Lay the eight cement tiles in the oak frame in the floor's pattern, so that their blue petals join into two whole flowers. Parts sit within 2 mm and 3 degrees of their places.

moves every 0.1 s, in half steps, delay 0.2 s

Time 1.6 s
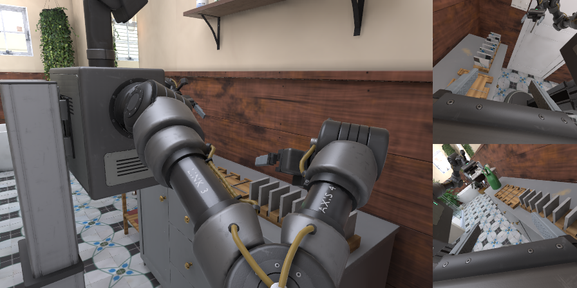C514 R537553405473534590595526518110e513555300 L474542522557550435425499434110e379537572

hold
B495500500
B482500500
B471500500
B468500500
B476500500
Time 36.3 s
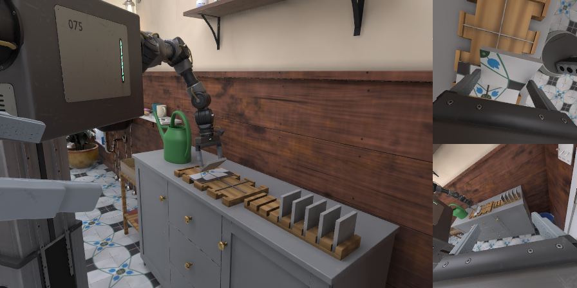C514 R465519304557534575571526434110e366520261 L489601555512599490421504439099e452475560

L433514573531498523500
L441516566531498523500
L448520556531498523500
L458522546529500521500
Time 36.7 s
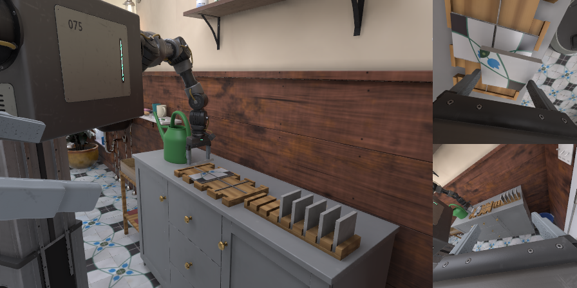C514 R465519304557534575571526434110e366520261 L474604571496599513421505439099e455476560

L471522533525500517500
L479524523521500513500
L488526512514500509500
L494524504508500506500
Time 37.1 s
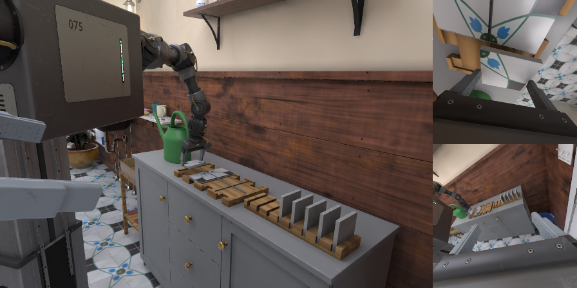C514 R465519304557534575571526434110e366520261 L467609579483594531420505440099e461484559

L498514500
L500506500
hold
hold
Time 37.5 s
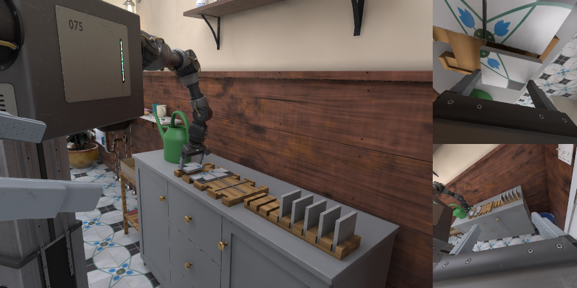C514 R465519304557534575571526434110e366520261 L466613580480592534420505440099e463488558

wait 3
L498502500
L498506500
L498510500
L500510500498500500500
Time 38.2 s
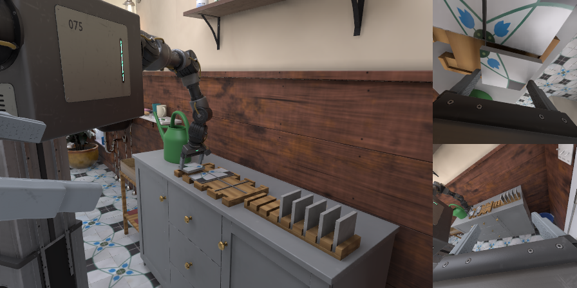C514 R465519304557534575571526434110e366520261 L466613580480592534420505440099e464489558

L500510502
L498506500
L494502500
L494502500500500502500
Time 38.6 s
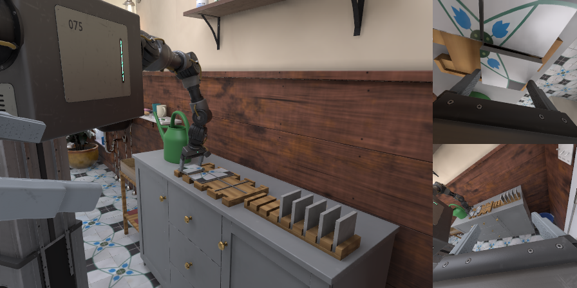C514 R465519304557534575571526434110e366520261 L466616580480592533420505440099e465491557

L496506500500500506500
L498508498502500510500
L500508498502500510500
L502506498500500506500
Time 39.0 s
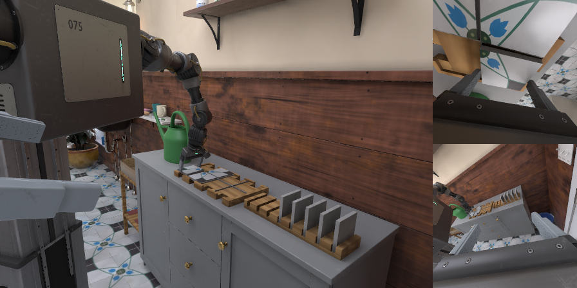C514 R465519304557534575571526434110e366520261 L465617580478592533420503440099e466493556

hold
hold
hold
hold
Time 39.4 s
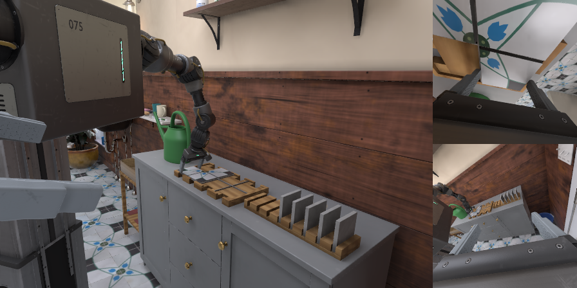C514 R465519304557534575571526434110e366520261 L465618580474590534420500440099e467495556

L500502500500500502511
hold
hold
L500500500
L502496498
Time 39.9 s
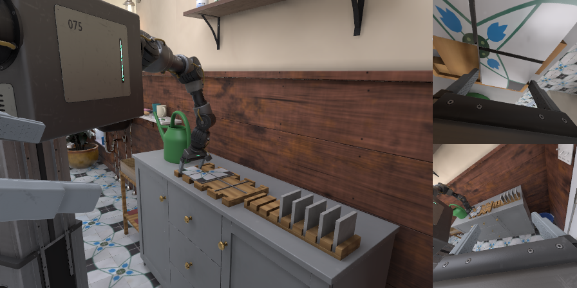C514 R465519304557534575571526434110e366520261 L465618580474590534420500440110e468495556

L510482490496498496500
L515470481492498492500
L523470473486498489500
L534474461481498485500
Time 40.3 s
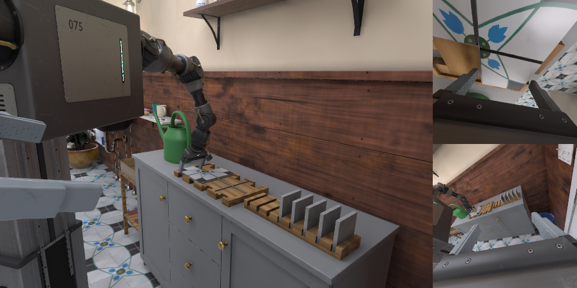C514 R465519304557534575571526434110e366520261 L467616579475591532421500439110e466491557

L548476446475496481500
L558478438473494479500
L563482431471494477500e478478507
L565482427471494477500e480486507
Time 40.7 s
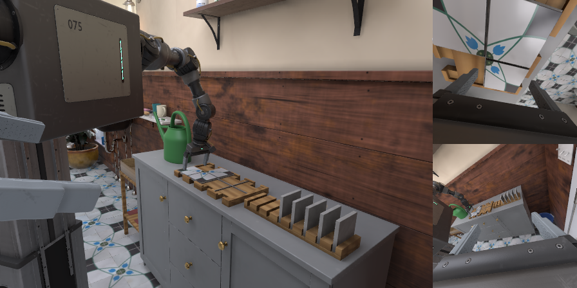C514 R464519304557534575571526434110e366520261 L475610569486597518422500437110e461484558

L567484423471492477500
L573484421471492475500
L573488419473494475500
L577488417473494477500
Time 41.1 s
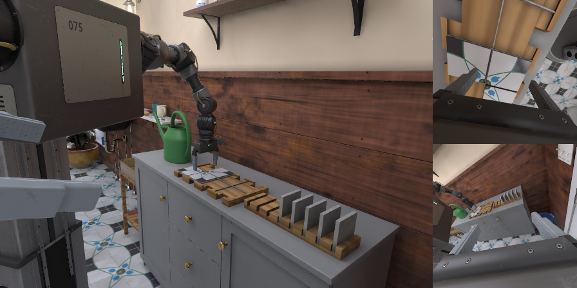C514 R464519304557534575571526434110e366520261 L490607553503600496426500433110e458482559

L579488415475496477500
L579490415477496477500
L577490415477496479500
L575492415477498479500
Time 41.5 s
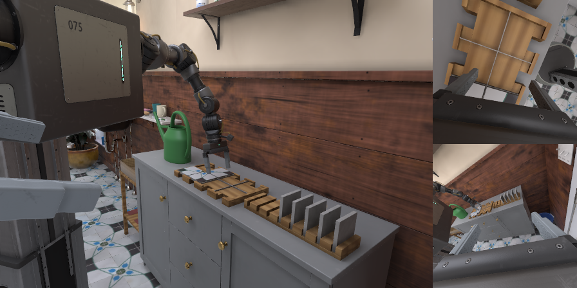C514 R465519304557534575571526434110e366520261 L506604535520596478428500431110e461484559

L575492417479500479500
L577494417479500479500
L577496419479502479500
L575496417479504479500
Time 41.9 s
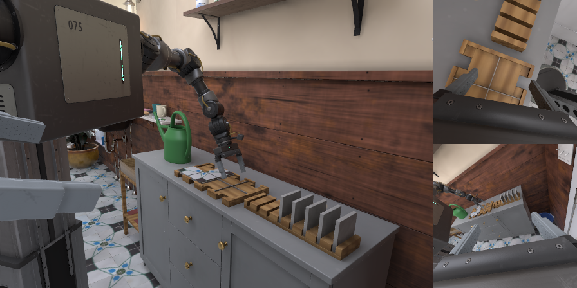C514 R464519304557534575571526434110e366520261 L523602517534587464429499430110e467490556

L575498417479504479500
L575500417479506479500e547546472
L573504419479508479500e555552464
L571506421477508479500
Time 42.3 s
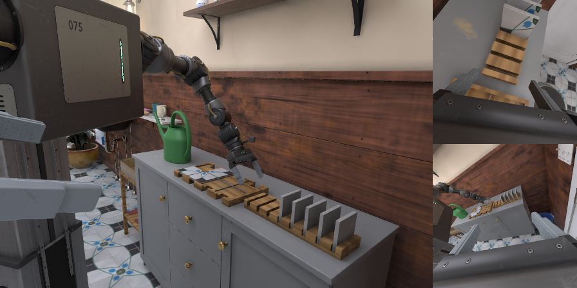C514 R465519304557534575571526434110e366520261 L539602499546574450427499432110e477500551

L561512428477508479500
L552514438477508481500
L540516454479506483500
L527520471483504487500
